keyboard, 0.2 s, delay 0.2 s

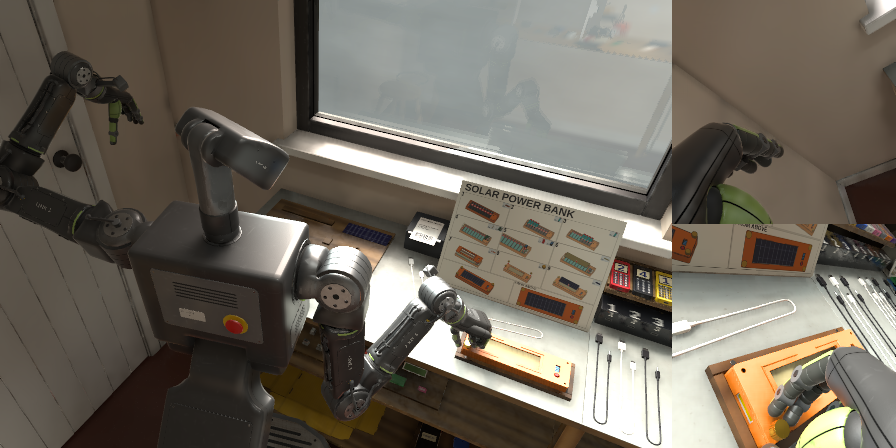R 341 958 765, 2 100 1, 99 -2 16, 21, tips 15 29 124, 24 64 125, 6 65 125, -10 42 63, -22 39 57. L -530 612 1158, 0 100 0, -24 0 -97, 96, tips 15 12 123, 21 -106 124, 4 -106 125, -13 -107 122, -28 -104 102. Base. Camera 1006, 2 62 79, 100 -3 0

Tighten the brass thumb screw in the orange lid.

R> d1 s1 q24 x1 ring 0 -1 1
